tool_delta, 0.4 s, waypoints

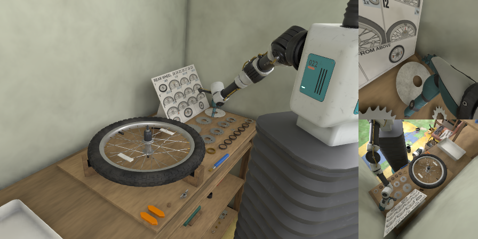R 252 672 1460, 1 100 3, 27 -3 96, 96, tips 15 -31 112, 21 124 111, 4 125 113, -12 126 109, -29 121 88. Base. Camera 1477, 2 45 89, 100 -4 0

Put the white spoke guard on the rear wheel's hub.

R500499506500500500500t500502501i500498502m500497502r500497502l501497503 B500500500
